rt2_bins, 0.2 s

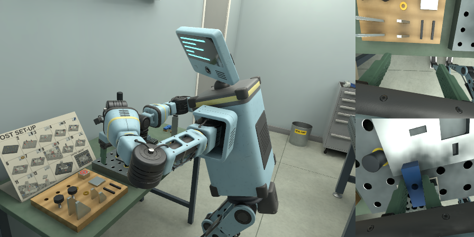R 431 129 51, 0 0 -100, -4 -100 0, 26. L 378 402 208, 13 -2 -99, -22 -98 0, 80. Base. Camera -217 1086 719, 40 -85 -35, -89 -45 6

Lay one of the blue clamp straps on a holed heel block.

0 128 128 127 128 128 128 167 128 128 128 128 128 128 70 128 128 128
